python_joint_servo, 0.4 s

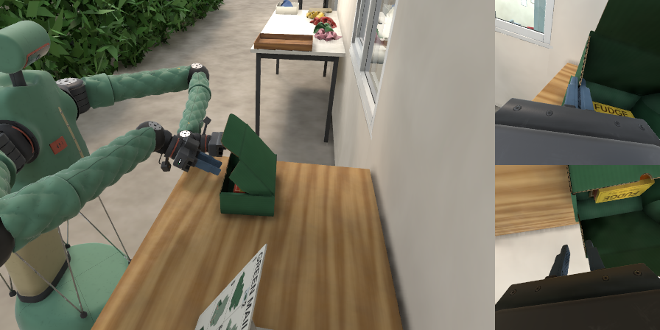R joints 112 57 -105 135 -142 74 85, 724 -205 179, 88 1 -47, -4 100 -4, 31. L joints 91 35 -101 125 -4 -91 102, 789 38 122, 100 2 -2, 3 -100 5, 2. Torso joints 462. Base. Camera 865 -1099 753, -5 85 -53, 100 5 0
right.servo_j([1.957, 1.002, -1.833, 2.356, -2.474, 1.289, 1.481])
right.gripper.move(0.031)
left.servo_j([1.587, 0.619, -1.757, 2.175, -0.076, -1.584, 1.772])
left.gripper.move(0.002)
torso.move(0.462)
base.move(0.000, 0.000, 0.000)

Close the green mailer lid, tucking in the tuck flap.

right.servo_j([2.127, 1.058, -1.859, 2.245, -1.950, 1.107, 0.743])
right.gripper.move(0.040)
left.servo_j([1.587, 0.618, -1.760, 2.174, -0.085, -1.589, 1.772])
left.gripper.move(0.000)
